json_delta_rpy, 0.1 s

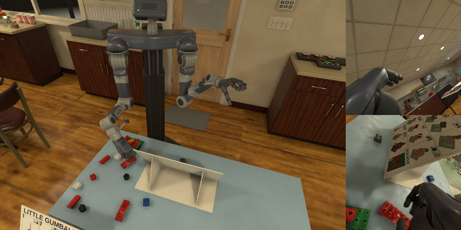R 469 -172 52, -1 0 -100, 71 71 -1, 12, tips 18 28 106, 17 67 108, 6 44 74, -10 40 65, -22 40 59. L 467 389 448, 89 24 -38, -36 -9 -93, 96, tips 15 12 123, 21 -106 124, 4 -106 125, -13 -107 122, -28 -104 102. Base. Camera 1244 -9 955, -78 10 -61, 10 99 3

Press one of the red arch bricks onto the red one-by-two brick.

{"right": {"position": {"x": 2.2, "y": -1.2, "z": -7.2}, "rotation": {"roll": 0.0, "pitch": 0.0, "yaw": -1.2}}}
